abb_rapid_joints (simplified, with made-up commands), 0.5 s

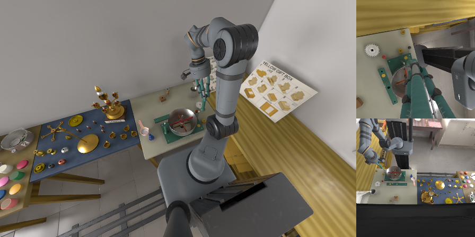R joints 49 -48 13 104 -41 99 31, 387 -180 305, -32 -18 -93, -80 -47 37, 29. Torso joints 803. Base. Head -22 58. Camera 4 143 822, 49 -20 -85, -37 -93 0
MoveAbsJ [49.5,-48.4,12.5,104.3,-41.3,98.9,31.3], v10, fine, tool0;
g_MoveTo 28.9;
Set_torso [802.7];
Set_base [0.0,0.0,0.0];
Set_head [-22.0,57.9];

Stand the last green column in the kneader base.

MoveAbsJ [52.1,-50.3,9.1,108.6,-36.5,90.6,34.5], v40, fine, tool0;
g_MoveTo 19.7;
Set_base [0.0,0.2,0.0];
Set_head [-21.8,57.8];
